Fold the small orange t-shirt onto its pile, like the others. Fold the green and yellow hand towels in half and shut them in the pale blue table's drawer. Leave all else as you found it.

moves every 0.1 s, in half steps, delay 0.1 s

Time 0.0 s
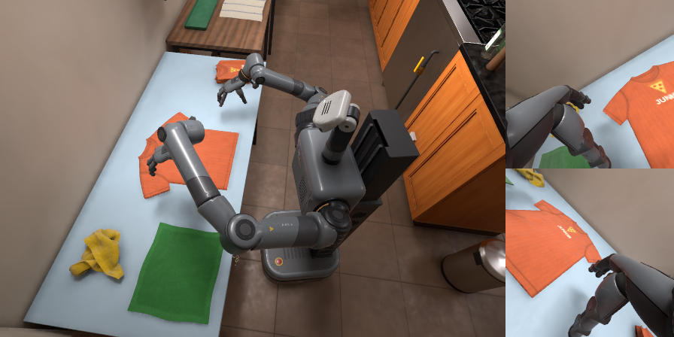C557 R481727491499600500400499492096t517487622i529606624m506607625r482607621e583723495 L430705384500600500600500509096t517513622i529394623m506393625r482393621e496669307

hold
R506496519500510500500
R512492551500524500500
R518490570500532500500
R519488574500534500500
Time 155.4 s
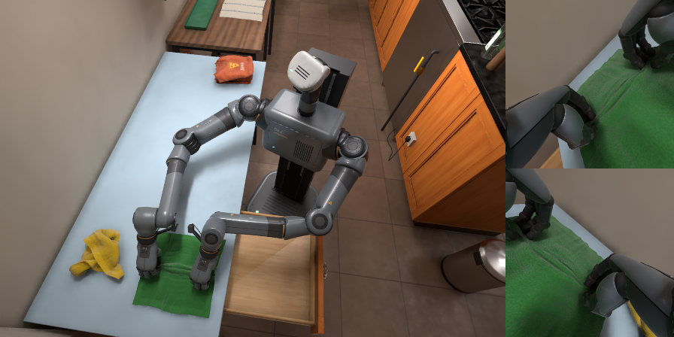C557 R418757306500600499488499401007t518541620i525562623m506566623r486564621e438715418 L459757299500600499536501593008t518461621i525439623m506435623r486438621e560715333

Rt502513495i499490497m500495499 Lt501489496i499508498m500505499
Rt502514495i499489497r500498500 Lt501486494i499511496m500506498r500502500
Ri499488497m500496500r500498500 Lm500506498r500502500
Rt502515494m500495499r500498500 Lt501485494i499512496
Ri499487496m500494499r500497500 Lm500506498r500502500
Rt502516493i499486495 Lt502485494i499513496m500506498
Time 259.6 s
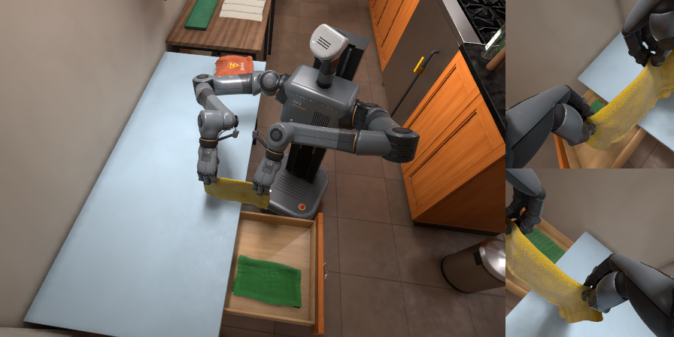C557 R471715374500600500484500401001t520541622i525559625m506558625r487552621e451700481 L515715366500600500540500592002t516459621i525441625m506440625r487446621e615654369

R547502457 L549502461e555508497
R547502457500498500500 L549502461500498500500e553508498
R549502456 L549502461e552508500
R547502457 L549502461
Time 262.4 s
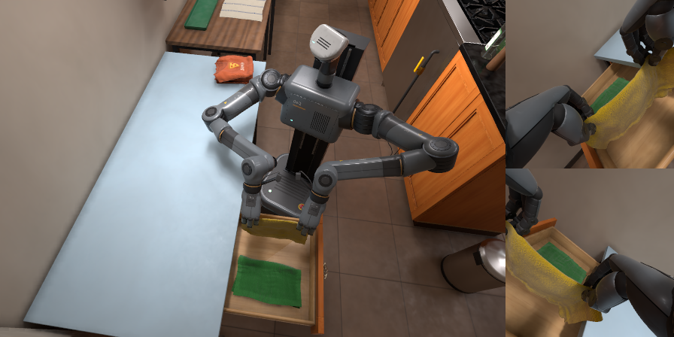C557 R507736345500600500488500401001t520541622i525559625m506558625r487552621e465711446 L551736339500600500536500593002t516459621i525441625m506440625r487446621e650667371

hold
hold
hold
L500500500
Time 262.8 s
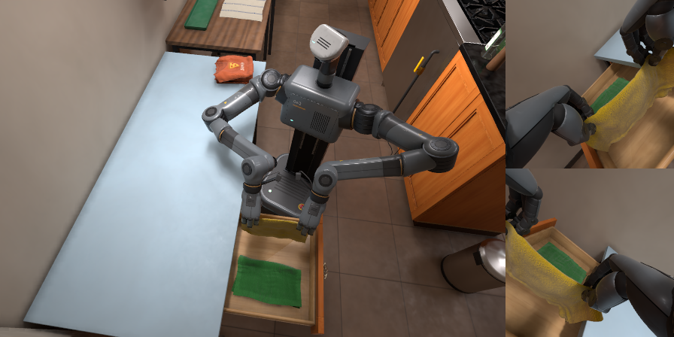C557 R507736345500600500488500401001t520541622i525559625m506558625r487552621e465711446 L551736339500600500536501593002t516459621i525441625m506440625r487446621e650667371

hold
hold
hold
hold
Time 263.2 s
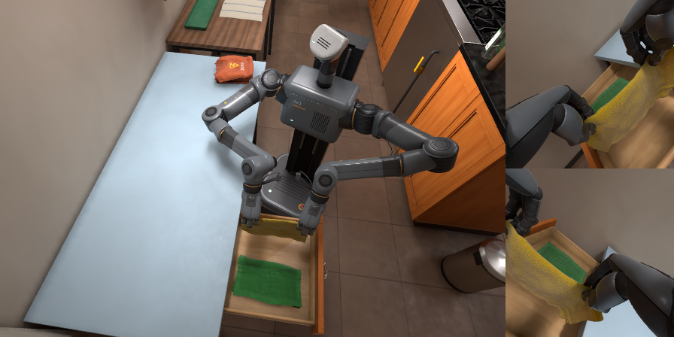C557 R507736345500600500488500401001t520541622i525559625m506558625r487552621e465711446 L551736339500600500536500593002t516459621i525441625m506440625r487446621e650667371

hold
hold
hold
hold
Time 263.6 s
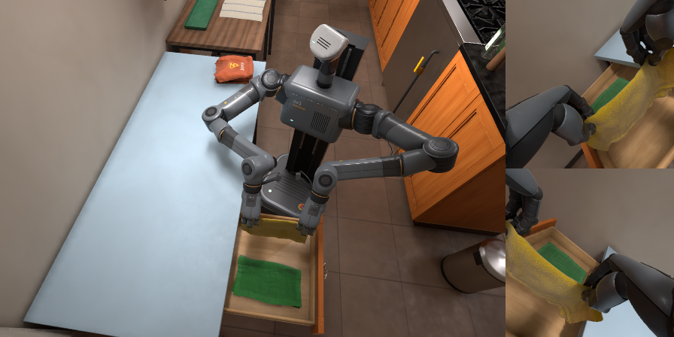C557 R507736345500600500488500401001t520541622i525559625m506558625r487552621e465711446 L551736339500600500536500593002t516459621i525441625m506440625r487446621e650667371

hold
hold
hold
hold
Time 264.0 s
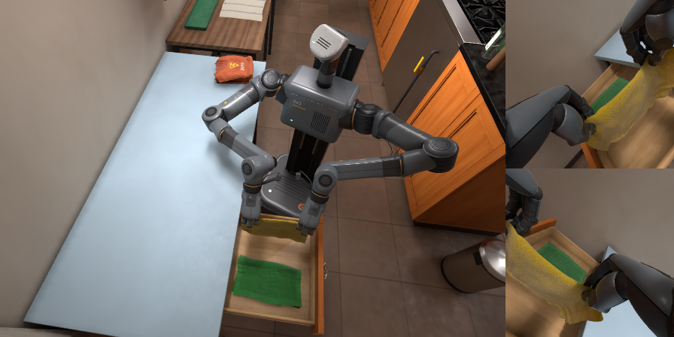C557 R507736345500600500488500401001t520541622i525559625m506558625r487552621e465711446 L551736339500600500536500593002t516459621i525441625m506440625r487446621e650667371

hold
R500514506503500501500 L500514506502500499500
R501528513504500500500 L503528512504500500500
R502536514506500500500 L502534514506500500500
R502534514 L502534514
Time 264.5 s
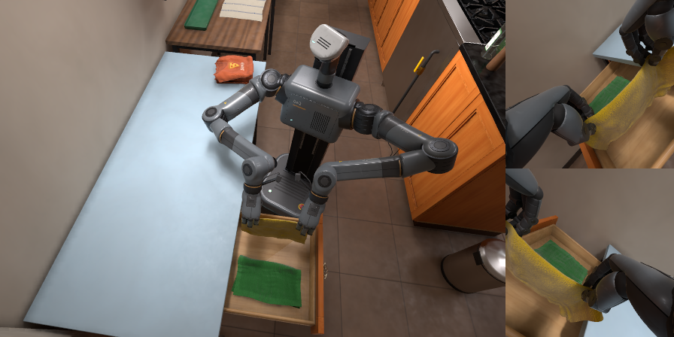C557 R507740346500600502487502401001t520541622i525559625m506558625r487552621e465712447 L552740341500600502536498593002t516459621i525441625m506440625r487446621e650669370

R502534516504500498500 L502534514504500498500
R502534516504500498500 L504534516506500500500m500509496
R503528514504498500500 L503530514
R503526512506500500500 L501526513504500500500
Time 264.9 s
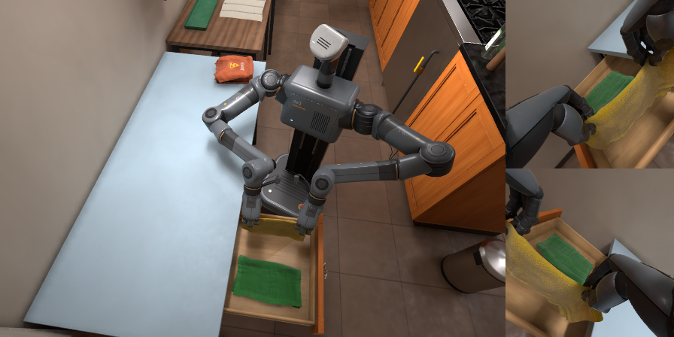C557 R508747350501600505488505401001t520541622i525559625m506558625r487552621e464716449 L552747344501600505536495593002t516459621i525441624m506440625r487446621e649671369

R501524513506500500500 L501524513504500500500
R501524513 L503524512504500498500
R501524513504500498500 L503524514506500498500
R502524510506500498500 L502524510
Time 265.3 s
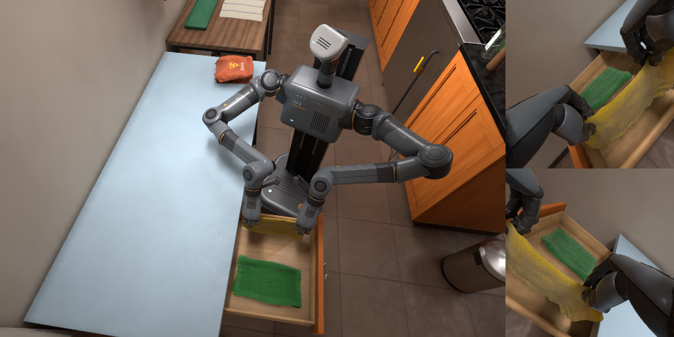C557 R508753352501600508488508401001t520541622i525559625m506557625r487552621e464718451 L553753347501600508536492593002t516459621i525441624m506440625r487446621e648673368

R499522498 L499522498504500500500
R498518486504500500500 L498520486504500500500e490502496
R498516479 L497516477504500500500
R497516477503500501500 L497514477
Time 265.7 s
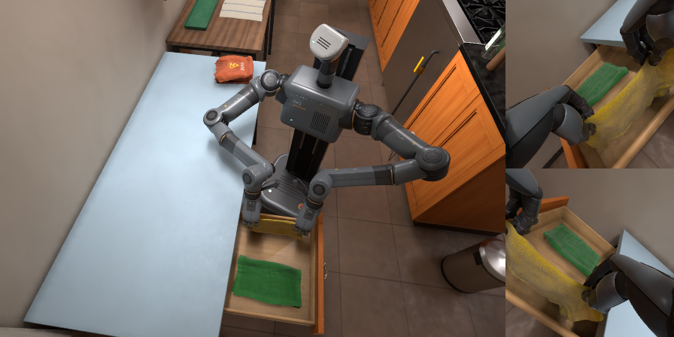C557 R508757351501599512488512402001t520541622i525559625m506557625r487552621e466719449 L552757346501599512536489593002t516459621i525441624m506440625r487446621e647674367

R497516477504500498500 L498516479504500498500
R497516477504500498500e510494483 L498516479504500498500
R498516479 L497516477503500501500
R496516480503500501500 L497516477503500501500
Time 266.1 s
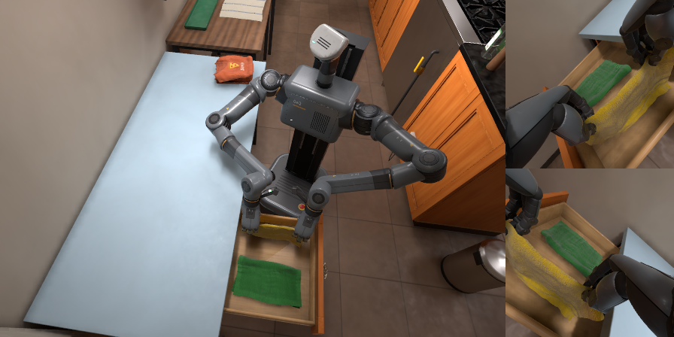C557 R507761346502599515488515402001t520541622i525559625m506557624r487552621e468718445 L552761341502599515536486592002t516459621i525441624m506440625r487446621e645676366

R498516479504500500500 L498516479504500498500
R498516479 L498516479504500498500
R496516480 L498516479
R497516482500500500500 L500516483
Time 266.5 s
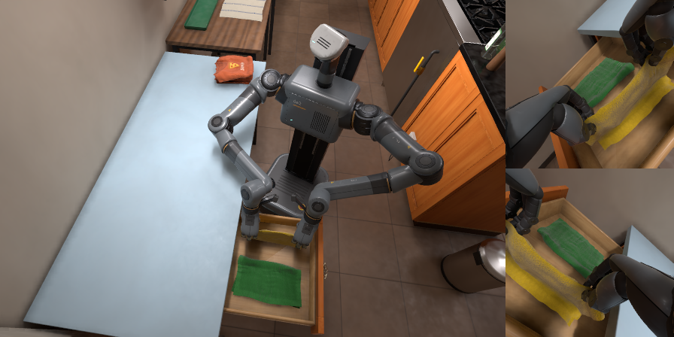C557 R507765342502598517488517402001t520541622i525559625m506557624r487552621e472719441 L551765336502598517536483592002t516459621i525441624m506440625r487446621e642677364

R498516484 L498516486t504479491
R498516486 L500516483
R498516484 L500516483r500501500
R498516484 L498516484
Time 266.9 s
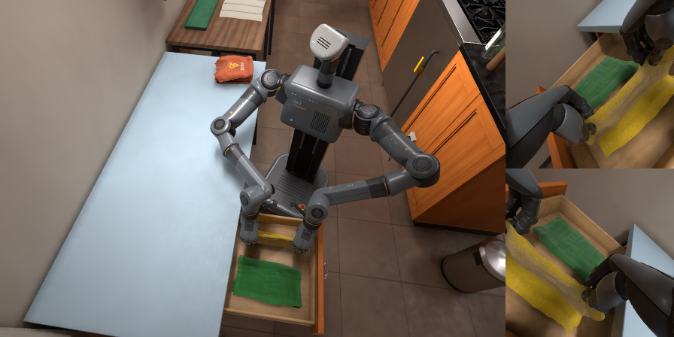C557 R506769338502598517488518402001t520541622i525559625m506557624r487552621e474719438 L551769332502598517536483592002t515459622i525441624m506440625r487446621e641679363

R498516484 L498518484
R498518484 L500516483
R498518484 L500516483
R498516484 L498516484
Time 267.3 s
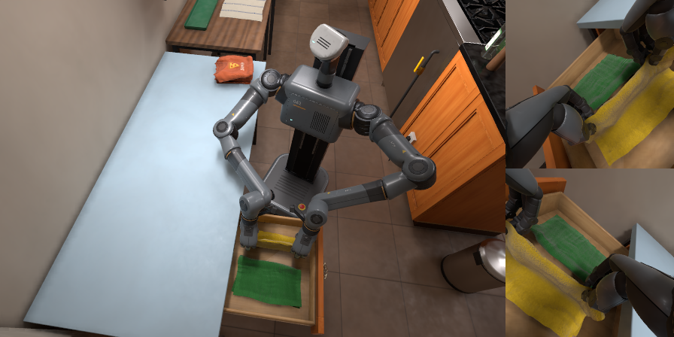C557 R506773334502598517488518402001t520541622i525559625m506557624r487552621e477720436 L550772329502598517536483592002t515459622i525441624m506440625r487447621e639682362

R498516484 L498516484e488502496
R498514484 L498516486
R499508492 L499508492
R499502498 L501502497
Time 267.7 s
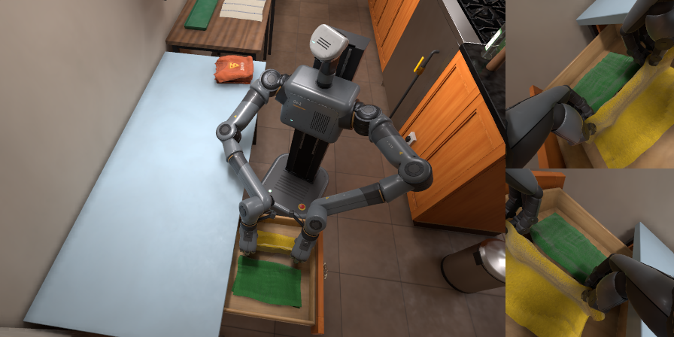C557 R505776331502598517488518402001t520541622i525559625m506557624r487552621e480721434 L550776325502598517536483592002t515459622i525441624m506440625r487447621e637683362

hold
hold
hold
R499500498
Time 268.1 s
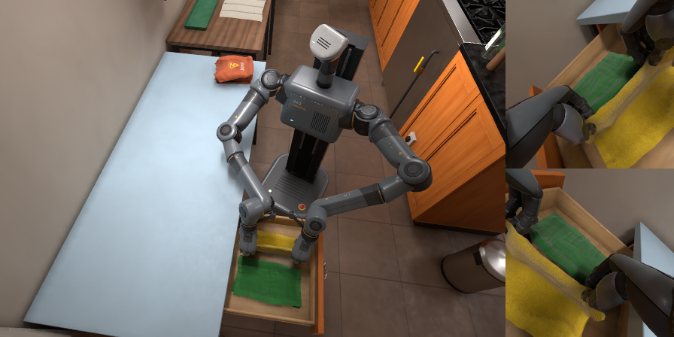C557 R505776331502598517488517402001t520541622i525559625m506557624r487552621e480721434 L550776325502599517536483592002t515459622i525441624m506440625r487447621e637683362

R500504494 L500504494498500501500
R499510487497500499500 L499510487
R498512484496500500500 L500514483496500502500
R496512484496500502500 L498514484
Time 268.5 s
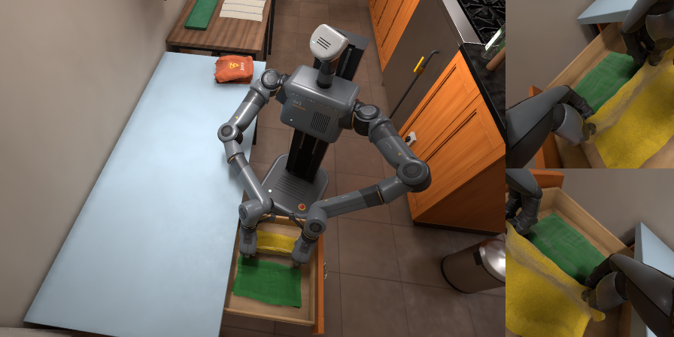C557 R505778328502599516488516402001t520541622i525559625m506557624r487552621e482722432 L550778323502599515536485592002t515459622i525441625m506440625r487447621e636684361

R498512484496500502500 L498512484496500500500
R498512484496500502500 L498510484496500500500
R498512484496500500500 L500512483
R498512486496500500500 L498512486496500502500
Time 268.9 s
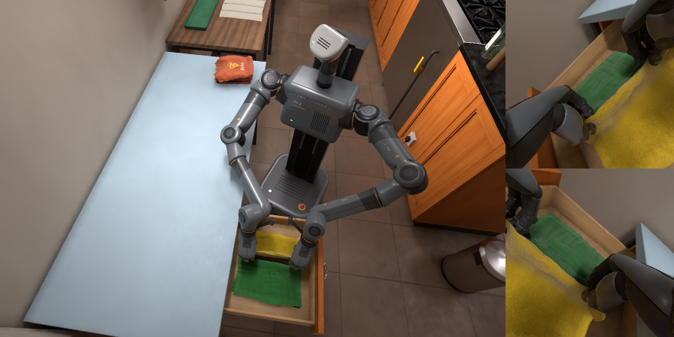C557 R504780325502599513488513402001t520541622i525559625m506557624r487552621e485722431 L549780319502599513536487592002t515459622i525441625m506440625r487447621e634686361

R498512486496500502500 L498510486
R497510488496500502500 L499508487496500500500
R499508487494498500500 L499510487494500500500
R497510488 L499510487494500500500
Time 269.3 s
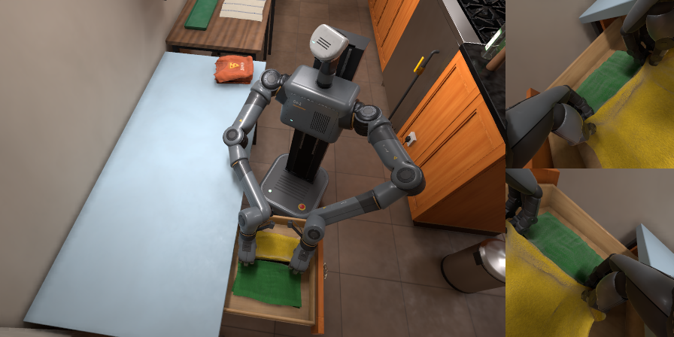C557 R504783321501600510488510401000t520541622i525559625m506557624r487552621e487723429 L549783316501600510536491593002t515459622i525441625m506440625r487447621e633688360

R497510488496500500500 L499508487
R499508487494500500500 L499508487496500502500
R500506494496500502500
R499502498
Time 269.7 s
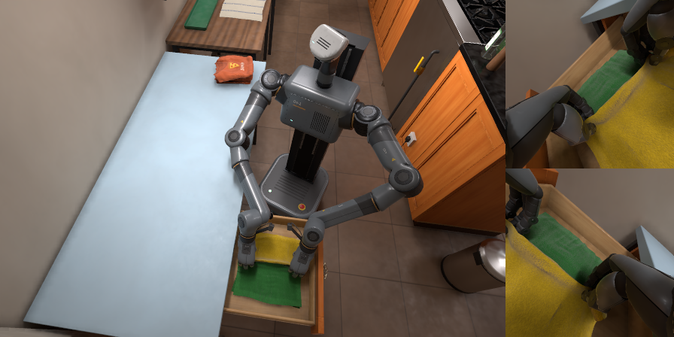C557 R504785319501600507488507401000t520541622i525559625m506557625r487552621e489724429 L548784313501600507536493593002t515459622i525441625m506440625r487447621e633690360

hold
L500500500
hold
R499500498t499515494i499486495m500494498r500501500 L499500498497500499500t503485494i499512495m500507497r500499500
R498500496t498502499i500494498m500499499r499505500 L500498496t502498500i500504499m500503499r500495500
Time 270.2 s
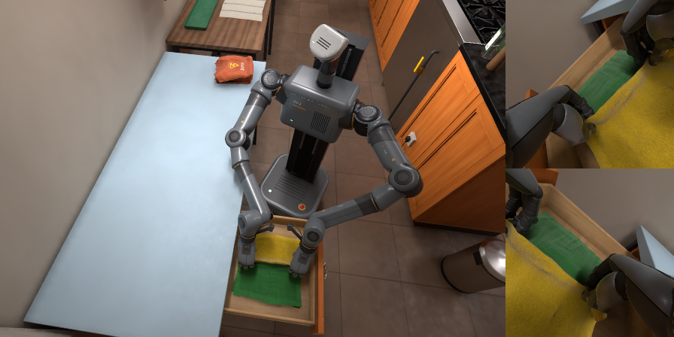C557 R504785319501600507488507401001t520541622i525559625m506558625r487552621e489724428 L548784313501600506536494593002t515459622i525441625m506440625r487447621e632690360

R500498496497500499500t497493501i500501499m500503500r499507499 L500500496t501507502i500499500m500500499r499493500
R500498496t497492501i500500499r499507500 L500500494498500501500t501509502i500498500m500499500r499493500
R498500496498500501500t497489502i500505500m500506500r499508500 L500500494t501512502i500495500m500496500r499493500
R500500494498500501500t499493501i500503500m500503500r500504500 L498498496498500501500t501507501i500497500m500498500r500497500
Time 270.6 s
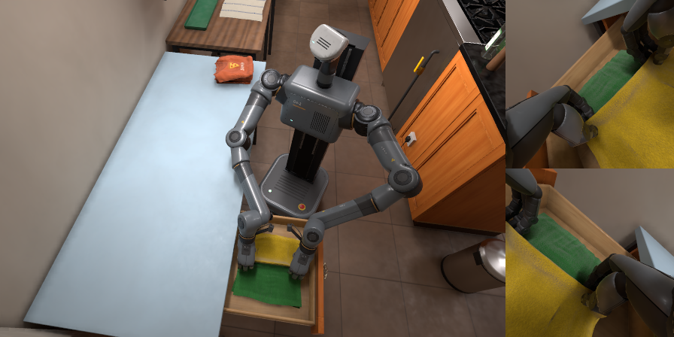C557 R503785318501600506488506401011t517533623i525560624m506561625r486560621e490724428 L548784312501600505536495593012t517467624i525439625m506439625r486439621e632691360

R500500494498500501500t500493500i501506500m500506500r499506500 L498498496498500501500t500506500i500495500m500495500r500495500
R500500496498500501500t500499500i500502500m500501500r500502500 L498500496498500501500t500500499i500499500m500499500r500498500
R500500496496500502500t500495500i501506500m500506500r499506500 L498500496498500501500t500504499i501495500m500494500r499494500
R500498496t500498500i500502500m500502500r500503500 L500500494498500501500t500501500i500498500m500498500r500498500
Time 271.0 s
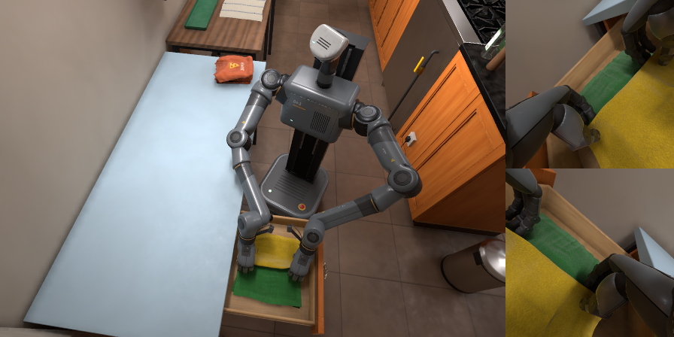C557 R503785316500600504488504401021t516528624i525566625m506566625r486565621e491724428 L548784311500600504536496593021t517472623i525435625m506435625r486434621e632691360

R500498496497500499500t500494500i501506500m500506500r499507500 L500498494498500501500t500507500i501493500m500493500r499494500
R500500496t500499500i500502500m500501500r500502500 L500498496497500499500t500503500i500498500m500498500r500498500
R498500496498500501500t500494500i501506500m500506500r499506500 L500500496497500499500t500507500i501493500m500493500r499493500
R498500494i500505500m500505500 L498500494498500501500
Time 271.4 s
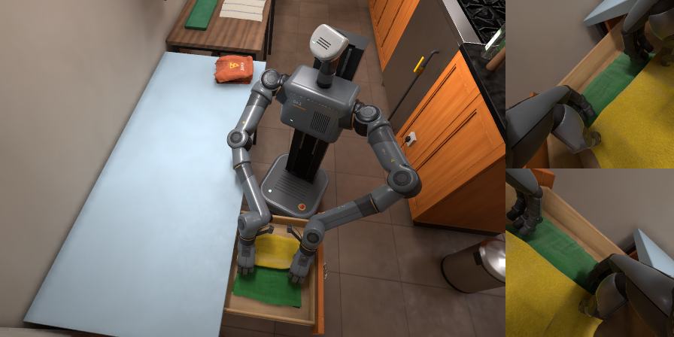C557 R503785315500600502488502401030t516524624i526570625m506570625r485571621e491724427 L548784309501600502536498593032t517477623i526429625m506429625r485429621e632692360

R499498492498500501500 L499498492496500502500
R500496489496500500500r500502500 L498496490
R499494487 L499496487496500500500
R497496488496500500500 L497496488e493494499
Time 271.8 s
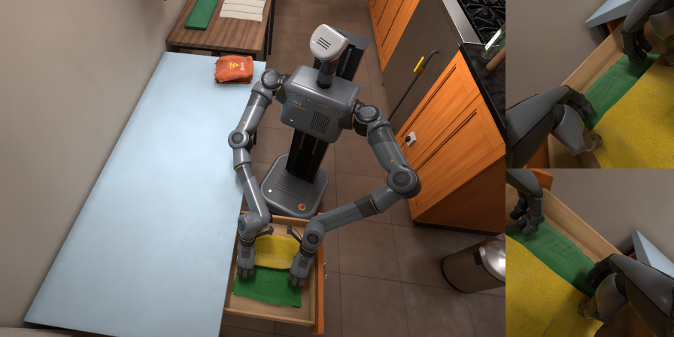C557 R503784313500600500488500401039t516520624i526575625m506575625r485575621e493723426 L548784307500600500536500593039t517481624i526425625m506425625r485425621e632692360

R499496487 L499496487496500502500
R497496488496500502500 L499494487496500502500
R499494487496500502500 L500496489
R499494487 L498494490497500499500
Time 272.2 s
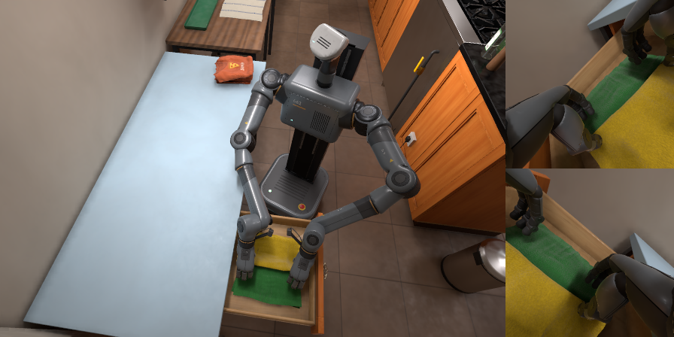C557 R503783310500600497488497401039t516519624i526575625m506575625r485575621e496722425 L547783304500600497536503593039t517481624i526425625m506425625r485425621e631692360

R499488492 L498488490
R500482494498500501500 L500482494498500501500
R500478494 L500478496
R500478496 L500478496
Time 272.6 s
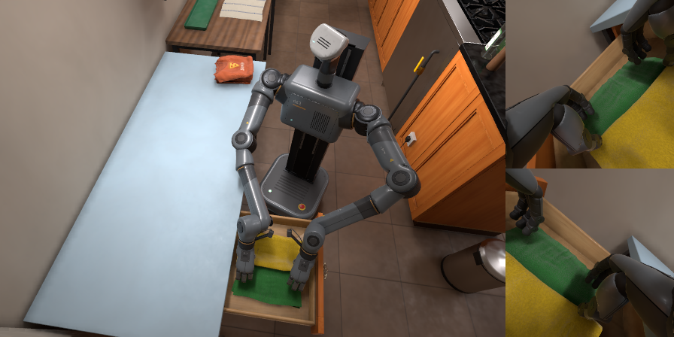C557 R502780308499600497488496401039t516519624i526575625m506575625r485575621e496721424 L547779303499600496536504593039t517481624i526425625m506425625r485425621e631690360

R498478496 L500478494
R498478496 L498476496
R499464503 L499464503
R501450508502500499500e470480506 L501452508502500499500
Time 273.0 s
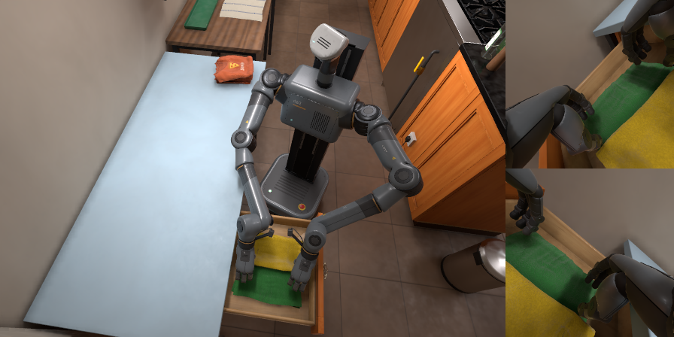C557 R502774308499600497488496401039t516519624i526575625m506575625r485575621e495719424 L547774302499600496536504593039t517481624i526425625m506425625r485425621e632687360

R500444511 L503446512e511466506
R503446512502500499500 L501444513502500499500e512462508
R503446512502500499500 L501446513e512468508
R502444510 L500446511503500501500e512472508
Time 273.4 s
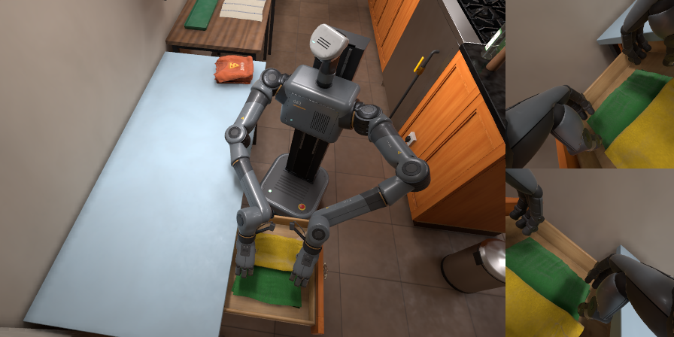C557 R503762310500600498488498401039t516519624i526575625m506575625r485575621e488714425 L547762305500600497536503593040t517481624i526425625m506425625r485425621e635680362

R500446511502500499500 L500444511
R500446511504500500500 L503444512504500498500
R502444510 L501446513
R502448510502500499500 L499448509
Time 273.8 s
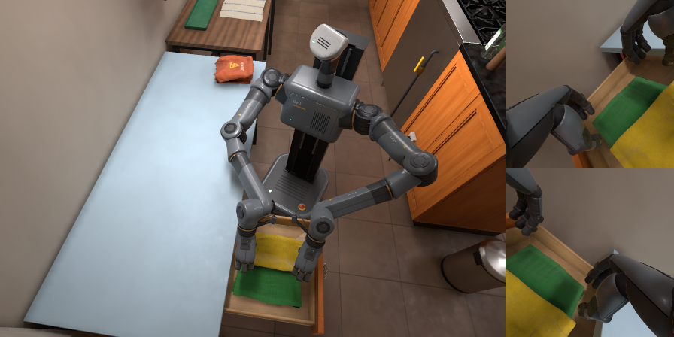C557 R503750313499600500488499401039t516519624i526575625m506575625r485575621e485709426 L548749307500600499536501593040t517481624i526425625m506425625r485425621e638674364

R501470508 L500470506
R499490503 L501490502
L500500500
hold
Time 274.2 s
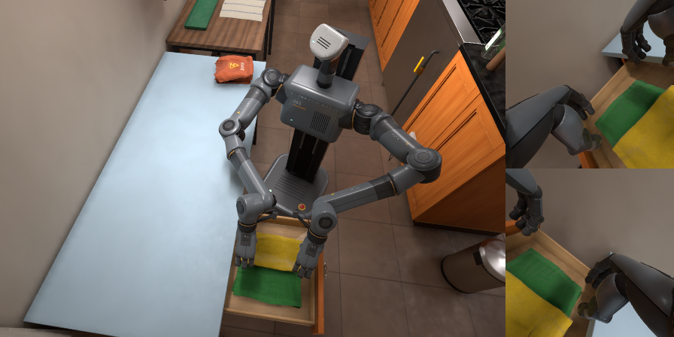C557 R503746314500600500488500401039t516519624i526575625m506575625r485575621e484708426 L548746308500600499536500593040t517481624i526425625m506425625r485425621e639673365

hold
hold
R494492513500502500500 L511496500500514500500i500501500m500501500r500501500
R489486526 L522492502501530502500t500498500
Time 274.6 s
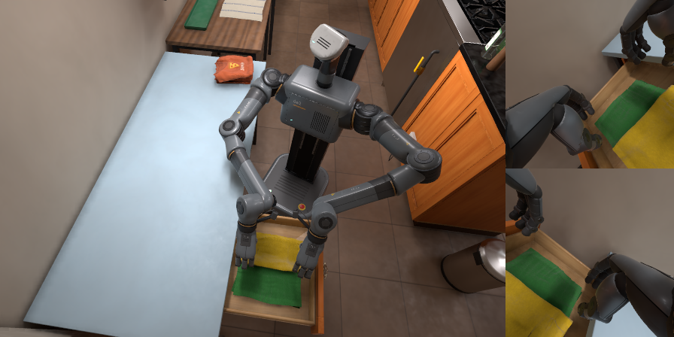C557 R502745315500600500487500401039t516519624i526575625m506575625r485575621e483708427 L549745308500600499543500590039t517481624i526425625m506425625r485425621e640673365

R488484533500502500500 L528490504501534502500t500499500
R488482533500502500500 L527490502500534500500r500501500e531486518
R485484532 L527492502500536500500i500501500m500501500r500501500
R484486530502502499500 L525492503500536500500r500502500
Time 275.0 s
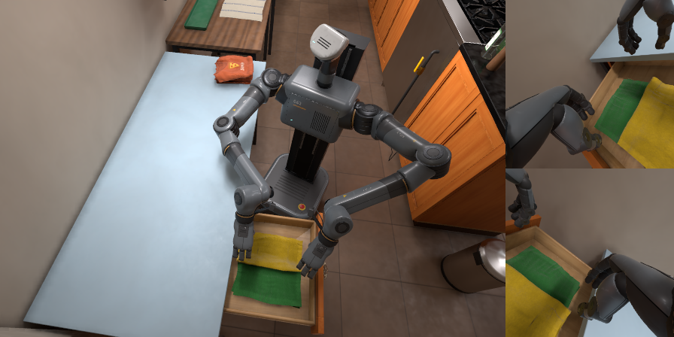C557 R500742322500600499486499401039t516519624i526575625m506575625r485575621e476709432 L554743308500600499563501578037t517480624i526426625m506426625r485426621e648671369

R487486531502504499500 L527492502502534499500t500496500i500502500m500501500r500501500
R489482531500504500500e475492523 L526490500500536500500t500498500m500502500r500501500
R487482531 L527490502500536500500t500497500i500502500m500501500
R487484531500502500500 L527492502500534500500t499500500m500502500r500501500
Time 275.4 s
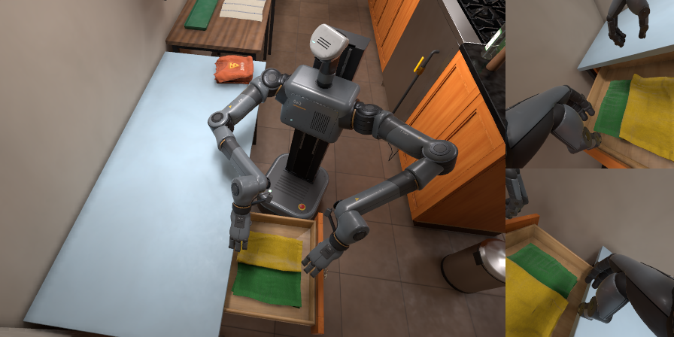C557 R497738328500600499484499401039t516519624i526575625m506575625r485575621e471708438 L560742309500600500581500558033t517478624i526428625m506428625r485427621e653670371

R487486531 L527492502500534500500t499500500m500501500r500501500
R487484531502502499500 L527492502499536498500t500501500r500501500
R487482531502504499500 L527492502499536498500t501500500i500501500m500501500r500501500
R487484531 L528494504501534502500t500498500i500502500m500502500r500502500
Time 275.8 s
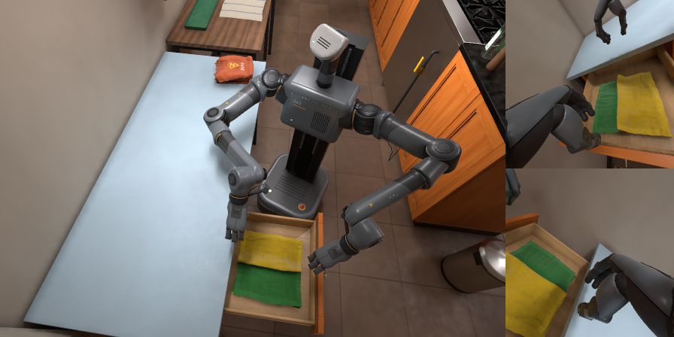C557 R494735335500600500481500402039t516519624i526575625m506575625r485575621e466707443 L566740309500600499594500535032t517478624i526429625m506429625r485429621e655671373

R482484542500504500500 L541502511497526510500t500496500m500501500
R481482549500504500500 L555510519497518519500t500498500i500502500m500502500
R479482556501504502500 L561512523496516523500t500498500i500502500r500502500
R479482556502504499500 L561514523495514526500t501494498i500504499m500503499r500503500
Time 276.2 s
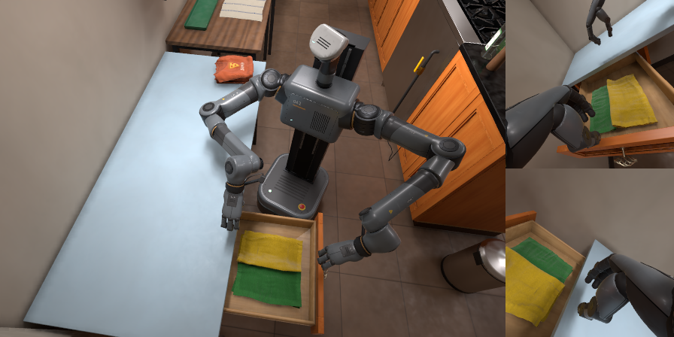C557 R490731346499600499479499402039t516519624i526575625m506575625r485575621e461707451 L577741312488599498597513519027t517475624i525431625m506431625r485430621e664674378

R479484554502504499500 L561516523497514525500t500499500i500501500m500501500
R479484550500504500500 L558516520496514523500t500496499i500502499m500501499r500503500
R485488536 L540510514498510516500t500502501i500500501m500501501
R491492521502502499500e490488519 L523506510500506511500t500499500i500501500m500501500
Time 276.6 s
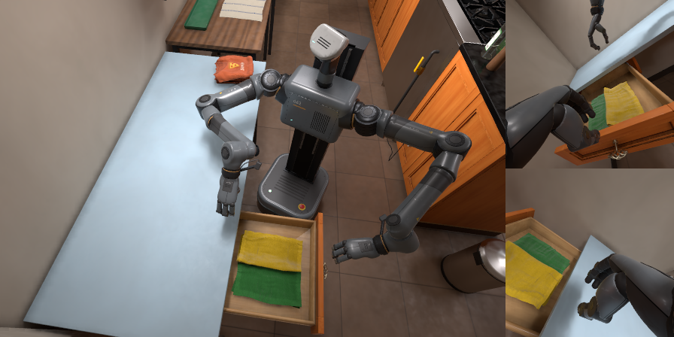C557 R486728356500600499476499403039t516519624i526575625m506575625r485575621e456706461 L588744316471596497595529510022t517472623i525434624m506433624r486434621e672675385

R493496514 L516504507500504506500t501493498i500504499m500502499
R493496514 L517504504500504506500t500499500i500501500m500501500
R495496515500502500500 L515504505499504507500t500495499i500503499m500502500
R495494515 L513504506499504507500t499504502i500499501m500500501
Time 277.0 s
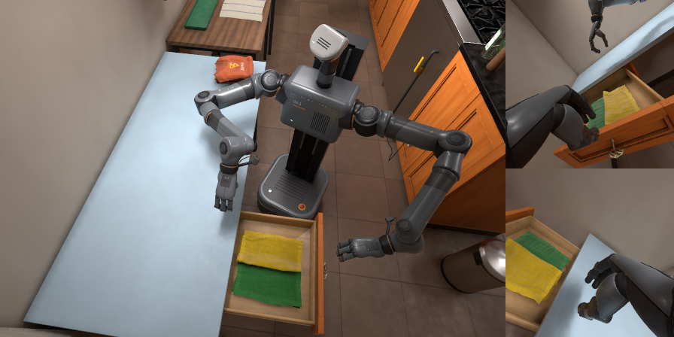C557 R484727359500600500475500403039t516519624i526575625m506575625r485575621e455705464 L591745318466594497594534507018t517469622i525436624m506434624r486434621e673675387

R494494513 L516504507500504504500t500499500i500501500e512516508
R494496511 L515504505500502504500t500504501i500498501e515522509
Lt500502500e512518508
hold
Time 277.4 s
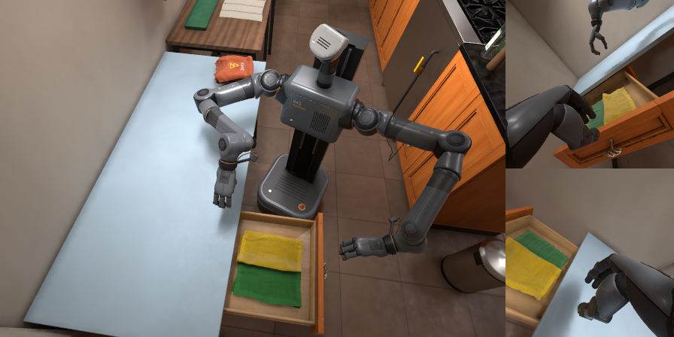C557 R483726361500600500475500403039t516519624i526575625m506575625r485575621e454704466 L594746319462593498593538505020t517471623i525435625m506434625r486434621e675679388

Le505514502
hold
Le506514504
Le508522503
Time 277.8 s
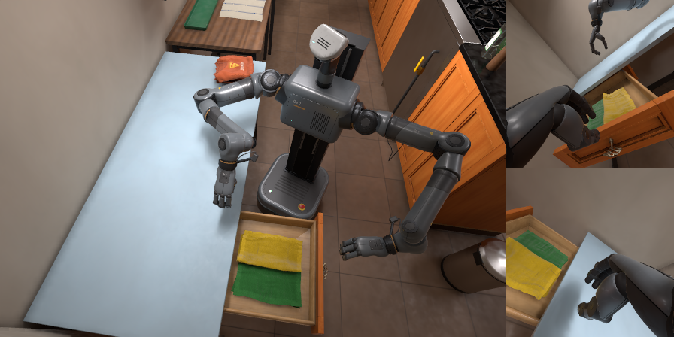C557 R483726361500600500475500403039t516519624i526575625m506575625r485575621e454704466 L593746318462593498592538505021t517472623i525435625m506434625r486434621e676681389

hold
Le508524503
L498498501e508528503
Le508528503
